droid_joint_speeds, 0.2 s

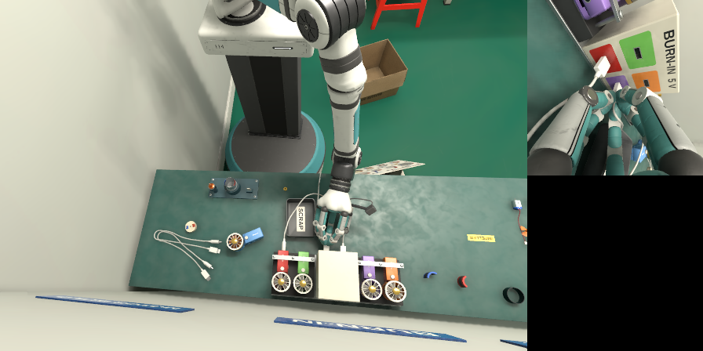R joints -45 72 95 -123 61 -119, 627 314 839, 92 -11 -38, -1 -96 27, 3, tips 0 -9 145, 10 -2 146, 5 9 147, -6 8 146, -10 -3 147. Torso joints 783. Base. Camera 775 255 1681, -36 -18 -92, -16 98 -13

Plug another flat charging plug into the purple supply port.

[-0.02, -0.03, 0.03, 0.02, 0.00, 0.00, 0.85, 0.000, -0.051, 0.010, 0.059, -0.019, 0.015, 0.042, 0.054, 0.016, -0.037, 0.052, 0.015, -0.067, -0.021, 0.016, 0.000, 0.000, 0.000, 0.00]
